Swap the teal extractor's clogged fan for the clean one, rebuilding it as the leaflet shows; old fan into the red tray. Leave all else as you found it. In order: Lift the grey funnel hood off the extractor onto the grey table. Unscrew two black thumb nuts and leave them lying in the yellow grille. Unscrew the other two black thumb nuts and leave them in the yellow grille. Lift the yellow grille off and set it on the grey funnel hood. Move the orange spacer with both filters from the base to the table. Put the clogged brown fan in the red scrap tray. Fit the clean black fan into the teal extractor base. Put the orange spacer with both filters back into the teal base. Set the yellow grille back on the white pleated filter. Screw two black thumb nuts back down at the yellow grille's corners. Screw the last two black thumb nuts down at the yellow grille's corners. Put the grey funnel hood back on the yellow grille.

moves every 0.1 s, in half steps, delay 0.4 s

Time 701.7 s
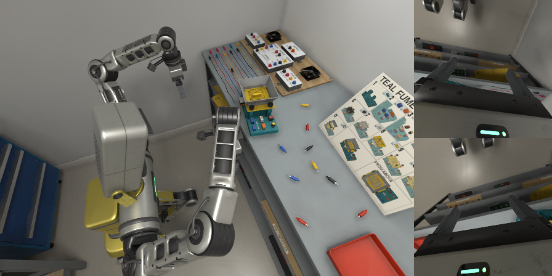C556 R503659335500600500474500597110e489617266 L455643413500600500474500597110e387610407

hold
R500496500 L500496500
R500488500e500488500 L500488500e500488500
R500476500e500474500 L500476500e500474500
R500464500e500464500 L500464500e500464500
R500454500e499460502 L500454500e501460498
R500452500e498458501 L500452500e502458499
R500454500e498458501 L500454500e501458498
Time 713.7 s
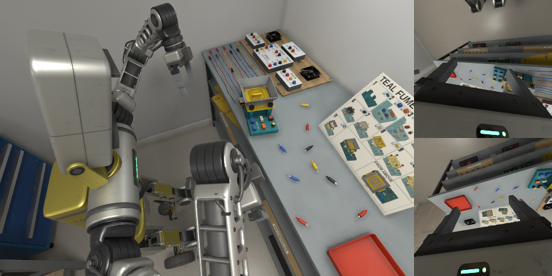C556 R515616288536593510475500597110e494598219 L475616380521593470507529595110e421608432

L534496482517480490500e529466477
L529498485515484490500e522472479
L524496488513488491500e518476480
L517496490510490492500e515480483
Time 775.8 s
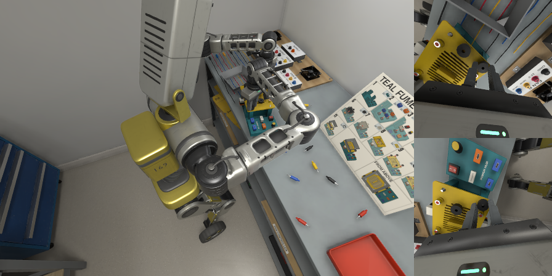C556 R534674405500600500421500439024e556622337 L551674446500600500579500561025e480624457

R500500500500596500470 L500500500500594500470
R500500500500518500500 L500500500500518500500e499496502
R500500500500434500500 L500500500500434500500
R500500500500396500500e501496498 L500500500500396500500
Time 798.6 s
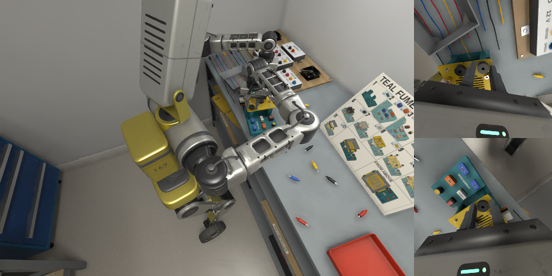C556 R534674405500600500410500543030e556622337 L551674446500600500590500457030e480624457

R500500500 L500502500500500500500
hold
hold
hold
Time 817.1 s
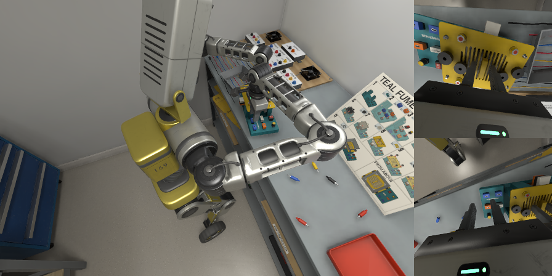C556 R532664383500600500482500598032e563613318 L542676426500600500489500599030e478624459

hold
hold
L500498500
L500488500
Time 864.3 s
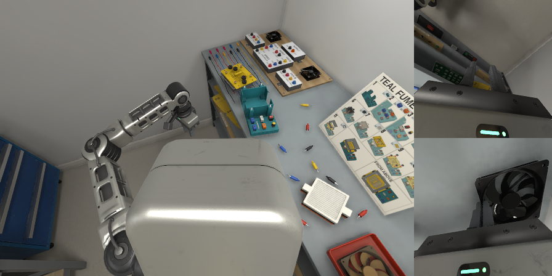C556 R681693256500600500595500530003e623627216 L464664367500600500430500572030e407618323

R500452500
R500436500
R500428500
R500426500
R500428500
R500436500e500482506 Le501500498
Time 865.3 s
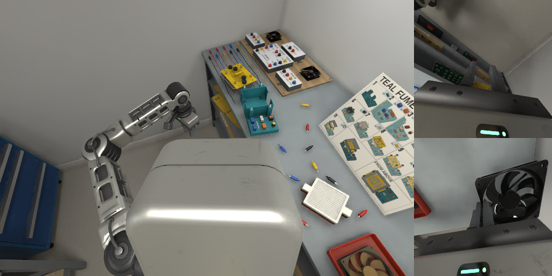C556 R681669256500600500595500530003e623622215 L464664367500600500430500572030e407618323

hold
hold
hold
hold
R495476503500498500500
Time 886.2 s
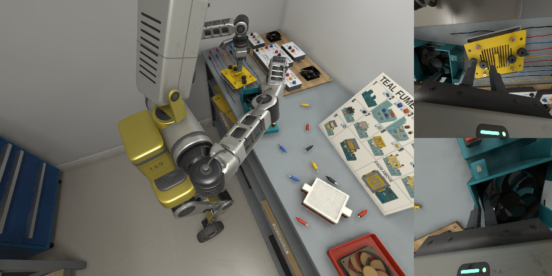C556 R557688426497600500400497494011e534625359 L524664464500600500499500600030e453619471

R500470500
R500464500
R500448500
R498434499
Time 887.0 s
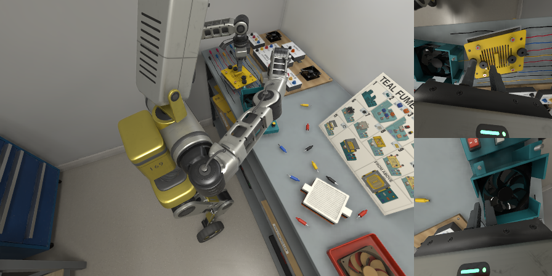C556 R557675426497600500400497494011e535618358 L524664464500600500499500600030e453619471

hold
hold
hold
hold
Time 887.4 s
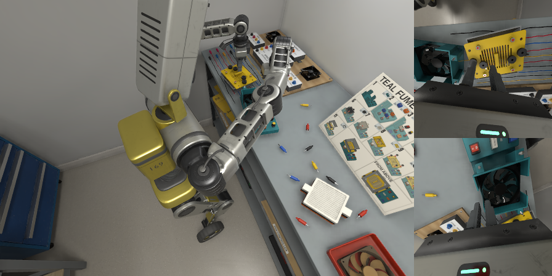C556 R557667426497600500400497494011e534614358 L524664464500600500499500600030e453619471

hold
R504500476500512500500e536482466
R509500453500524500533e563470434
R513500435500532500500e566472423
R510500432500536500500e556474422
R508500430500538500500e547476424
R509500428499538502500e539478425
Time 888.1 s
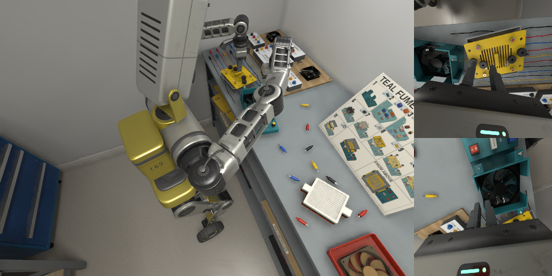C556 R558667423497600500400497500011e541611351 L524664464500600500499500600030e453618471

R511500428499538502500
R510500430498538499500
R510500430498536499500
R510500430499536502500
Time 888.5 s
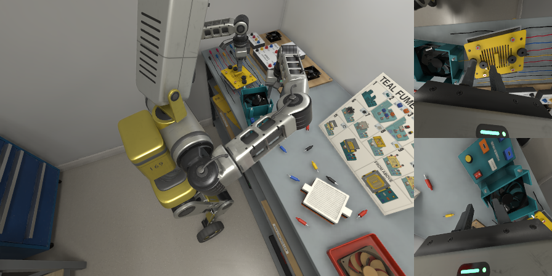C556 R560667408498600501404497527044e552605334 L524664464500600500499500600030e453619471

R511500428499538502500e512482433
R513500429498538499500e507482434
R510500430498536499500e505488435
R510500430498536501500
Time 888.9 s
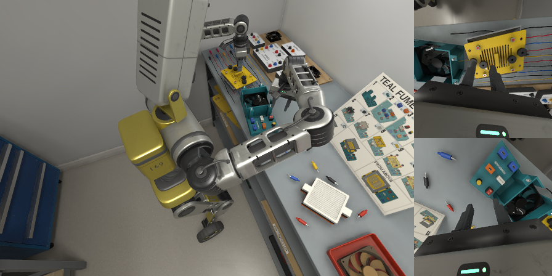C556 R562667392498600502416497553044e557603318 L524664464500600500499500600030e453619471

R510500430498538501500
R510500430498538499500
R511500428500536500500
R513500429500536500500
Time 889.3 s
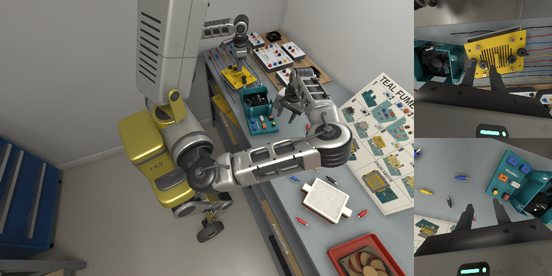C556 R564667376498600502434498575044e558600303 L524664464500600500499500600030e453619471

R512500431498538499500e487496434
R510500430498538499500e483496440
R510500430498536499500
R511500428498536499500
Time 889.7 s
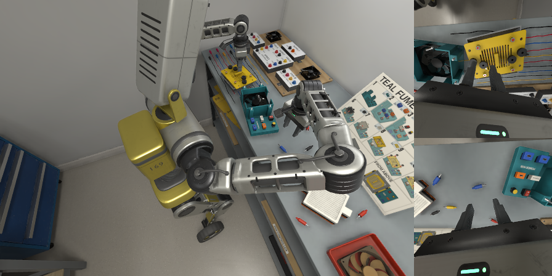C556 R567667361499600502458498591044e557600287 L524664464500600500499500600030e453619471

R510498430500536500500
R510500430499538502500
R510500430498538501500
R510500430498536499500
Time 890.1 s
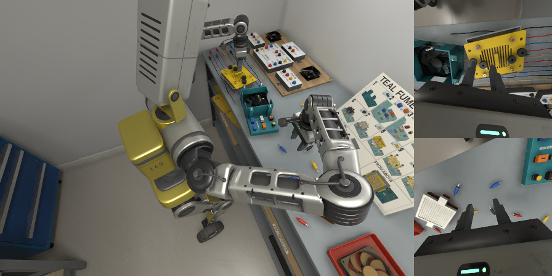C556 R569667345500600501486498599044e552600273 L524664464500600500499500600030e453619471

R511502437498536499500e472514451
R509504444498534499500
R508506456498532499500
R505512464498530499500e486526476
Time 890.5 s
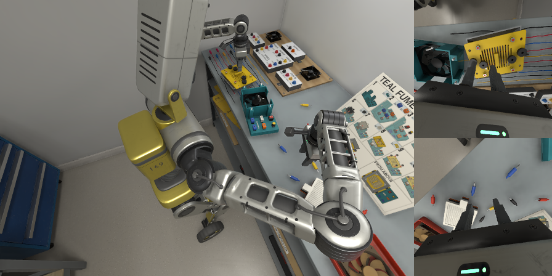C556 R571667330500600501515499599044e546605260 L524664464500600500499500600030e453619471

R503532472500530500500
R504554476500532500500
R504560486500532500500
R501552496500528500500
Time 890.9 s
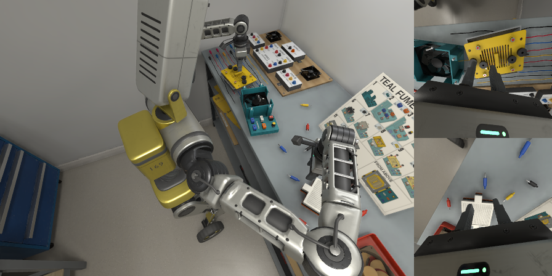C556 R573668318500600500540500592044e542609252 L524664464500600500499500600030e453619471

R498530499500516500500
R500510500
hold
hold
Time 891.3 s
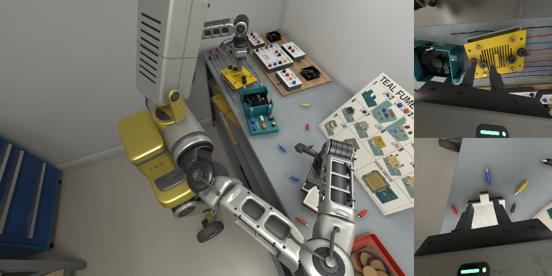C556 R573679314500600500560500580044e541613251 L524664464500600500499500600030e453619471

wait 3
R504520501500498500500
R505540503
R504548501e510516509
R502548501e509524506
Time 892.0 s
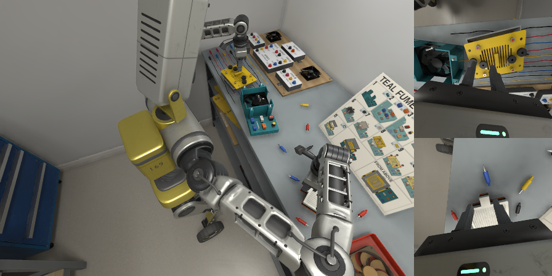C556 R573682314500600500564500577044e541614251 L524664464500600500499500600030e453619471

R500548500500498500500
R500544500
R500526500
hold
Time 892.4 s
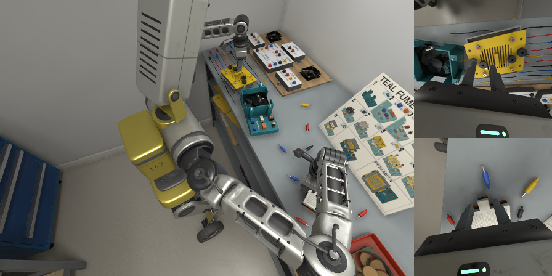C556 R574690314500600500563500578044e543617252 L524664464500600500499500600030e453618471

hold
R500500500500500500460
R500500500500500500460
R500500500500500500462
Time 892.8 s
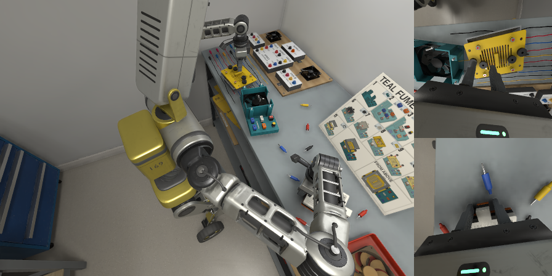C556 R574697314500600500562500578044e544619253 L524664464500600500499500600030e453618471

hold
R500498500
R500486500
R500472500
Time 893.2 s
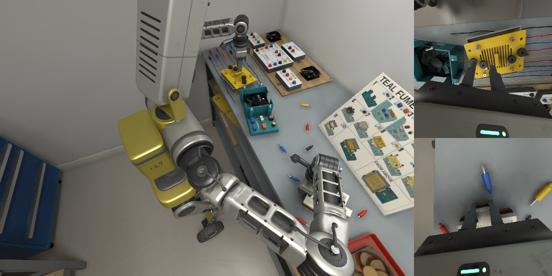C556 R574697314500600500562500578026e544619253 L524664464500600500499500600030e453618471

R500464500
R502462501
R500464500
R500466500
R500478500
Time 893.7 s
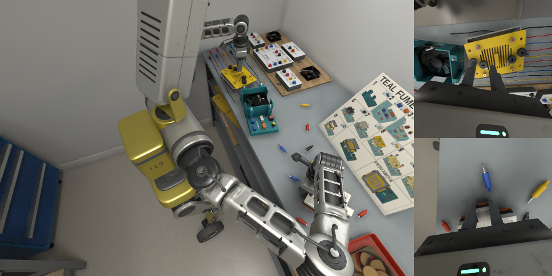C556 R574693314500600500562500578026e543618252 L524664464500600500499500600030e453618471

hold
hold
hold
hold
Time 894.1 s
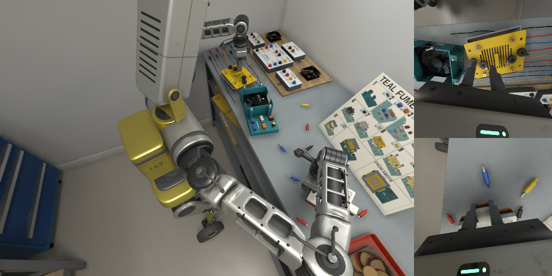C556 R574686314500600500562500578026e542617251 L524664464500600500499500600030e453618471

hold
R498474506e499502502
R494446515
R486424529
R478418544
R471442561498492499500
R466470574498482499500
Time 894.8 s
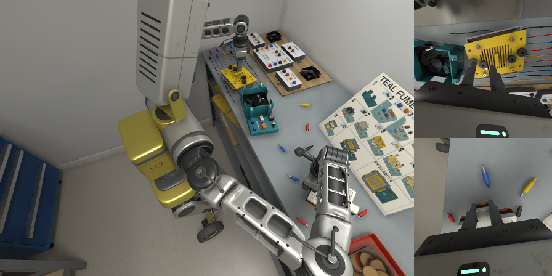C556 R574682315500600500562500578026e542617252 L524664464500600500499500600030e453620471

R458488586500478500500
R454496593500478500500
R453498597500480500500e536472588
R455498598501480498500e530472589
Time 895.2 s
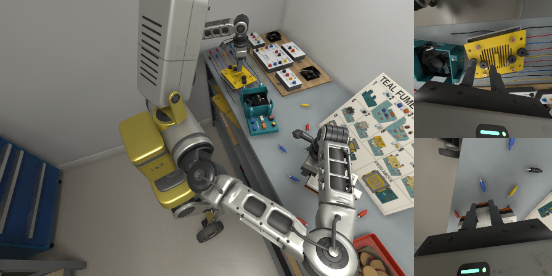C556 R569668326500600500559500581026e547611260 L524664464500600500499500600030e453620471

R453498597501480498500e525478594
R453500597500478500500e519486600
R455498598502478501500e510488600
R456498596502480501500e503490598
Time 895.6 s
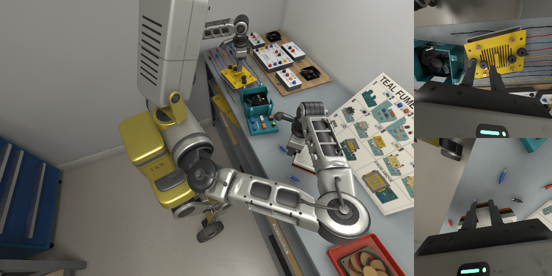C556 R559667347500600499545501589026e555605279 L524664464500600500499500600030e453619471

R454496595501480498500e498496601
R453498597501478498500e489496603
R453498597501478498500e481498601
R456498596501480498500e474500599
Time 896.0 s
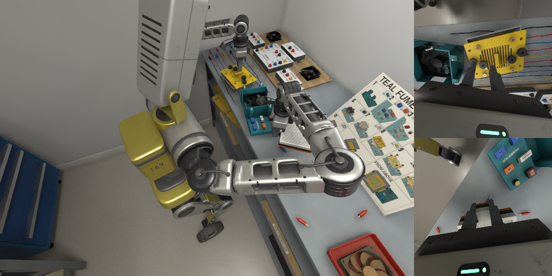C556 R549667369500600500530501595026e558602301 L524664464500600500499500600030e453619471

R456498596500480500500e468506595
R453498597502480501500e461508593
R453498597502478499500
R456498594501478498500
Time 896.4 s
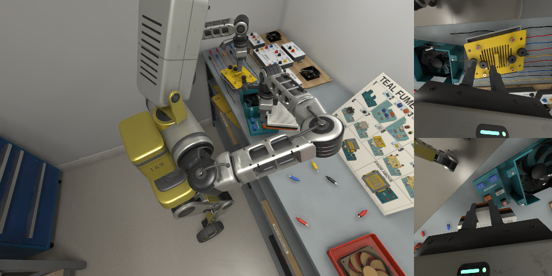C556 R539667390500600499514501599026e555602324 L524664464500600500499500600030e453619471

R464498579501482498500
R473502561501486498500
R486516538
R493526517502498499500
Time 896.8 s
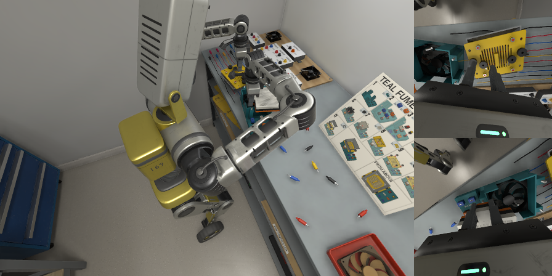C556 R528667412500600499497501600026e544605345 L524664464500600500499500600030e453619471

R498520506
R502506501
hold
hold
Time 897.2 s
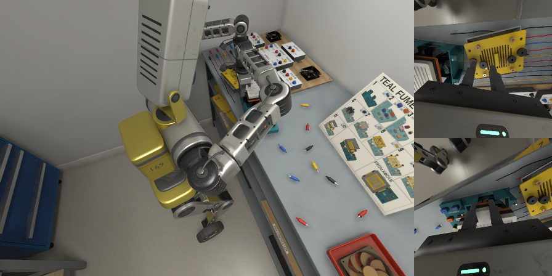C556 R523669423500600499489501599026e538609354 L524664464500600500499500600030e453619471

hold
hold
hold
hold
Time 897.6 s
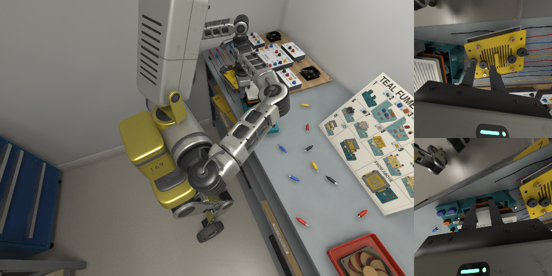C556 R523671424500600500489500599026e538610354 L524664464500600500499500600030e453619471

hold
R500508500
R500516500
R500524500
R498524499e499506502
R498520499e499504502
R500514500e499504502
R500512500e499506502
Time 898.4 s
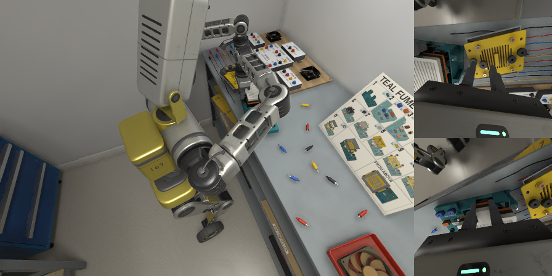C556 R523674424500600500489500599026e538612354 L524664464500600500499500600030e453619471

R500510500e499504502
R500506500
hold
hold
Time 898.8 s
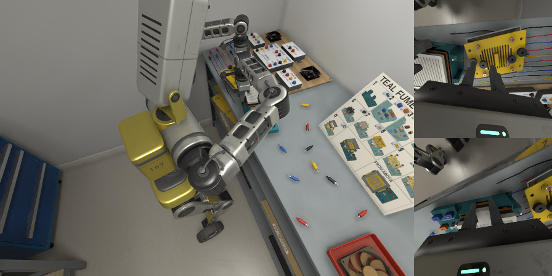C556 R523678424500600500489500599026e538613354 L524664464500600500499500600030e453619471

hold
hold
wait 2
R500508500
R500518500
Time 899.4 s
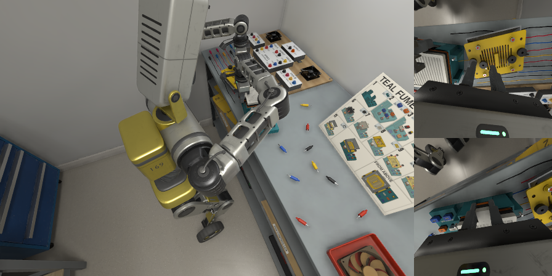C556 R523679424500600500489500599026e538613354 L524664464500600500499500600030e453619471

R500522500
R502522501
R500522500
R500520500
R500512500
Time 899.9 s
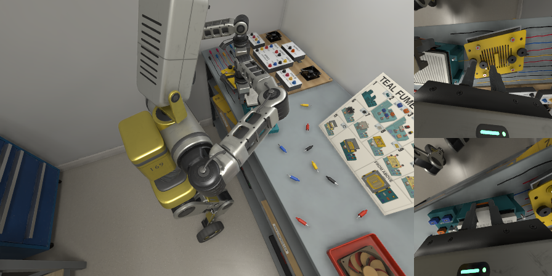C556 R523682424500600500489500599026e538615354 L524664464500600500499500600030e453619471

hold
hold
R500504500500500500515
hold
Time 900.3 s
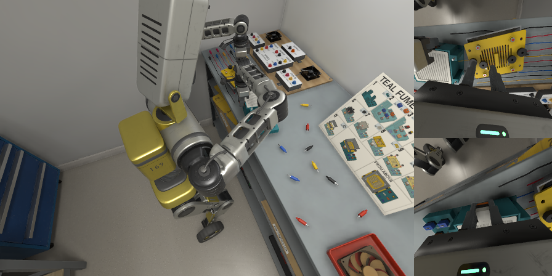C556 R523686424500600500489500599026e538617355 L524664464500600500499500600030e453619471

hold
hold
R500496500
R500478500
R500460500
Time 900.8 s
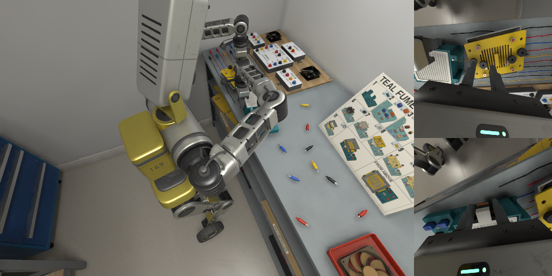C556 R523687424500600500489500599041e538618355 L524664464500600500499500600030e453619471

R500446500
R500440500e497466497
R500442500e495464497
R500454500
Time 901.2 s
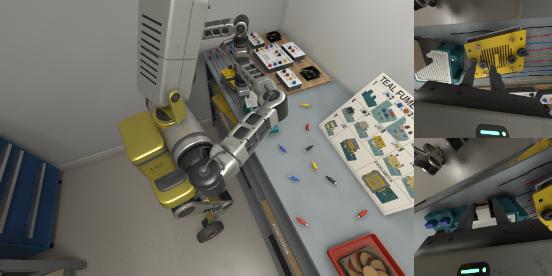C556 R523682424500600500489500599041e539615354 L524664464500600500499500600030e453619471

R500474500
hold
hold
R500500500
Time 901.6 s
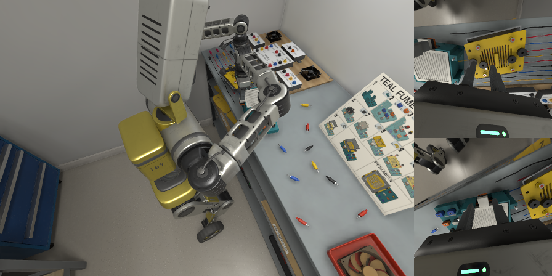C556 R523670424500600500489500599041e538609353 L524664464500600500499500600030e453619471

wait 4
L501500519500490500500
L500500537500478500500
L501504544500472500500
L501510542500470500500
L502524532500468500500
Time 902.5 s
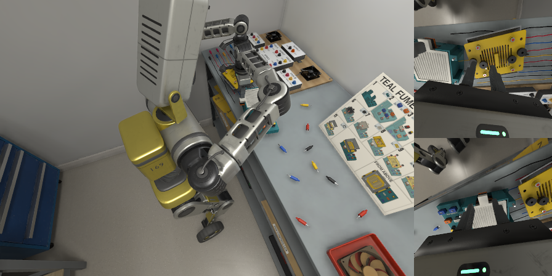C556 R523669424500600500489500599041e538608353 L524664465500600500498500600030e453619471

L501536521500468500500
L501542511500472500500
L501540502501476498500
L500524500501486498500
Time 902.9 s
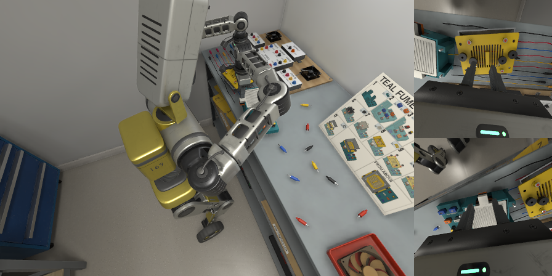C556 R523669424500600500489500599041e538608353 L524665474500600500476500597030e453620471

L498508499
hold
hold
hold
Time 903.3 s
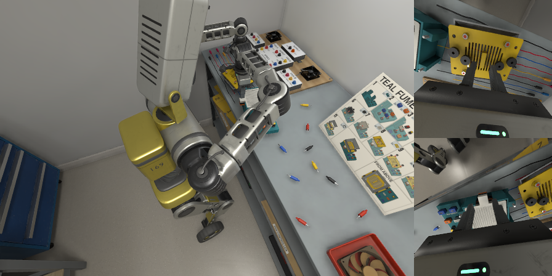C556 R523669424500600500489500599041e538608353 L525674476500600500457500590030e453624471

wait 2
L500516500500498500500
L500534500
L498540501
L498536499
L498522499
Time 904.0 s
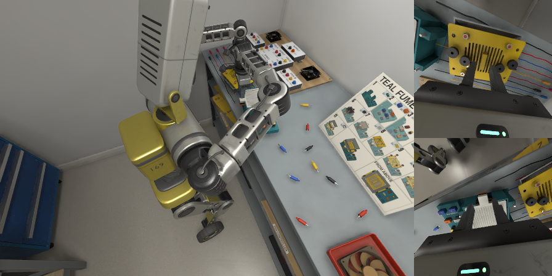C556 R523669424500600500489500599041e538608353 L525674476500600500457500590030e452624471

L500508500
hold
L500500500500498500470
hold
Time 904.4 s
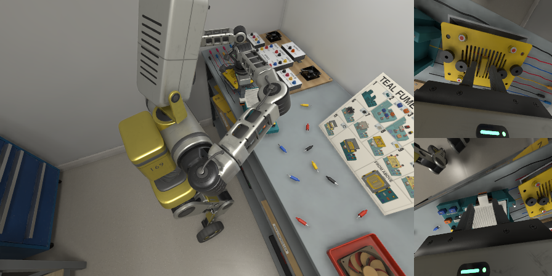C556 R523669424500600500489500599041e538608353 L524682476500600500456500590030e452627471

hold
hold
L500498500
L500486500e502488501
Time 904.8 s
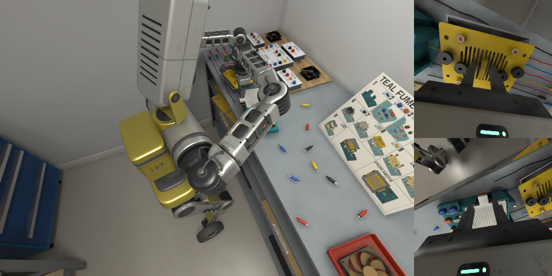C556 R523669424500600500489500599041e538608353 L524683476500600500455500589011e452627471

L500470500e502482501
L500462500e502484501
L500466500e501488502
L500478500
hold
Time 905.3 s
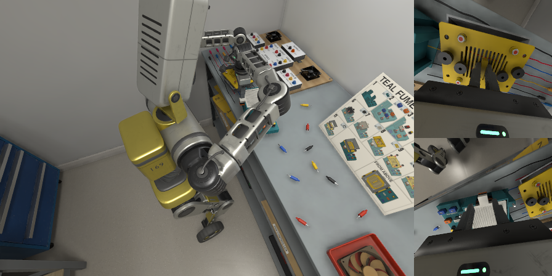C556 R523669424500600500489500599041e538608353 L524681476500600500455500589011e452625471

hold
hold
hold
hold
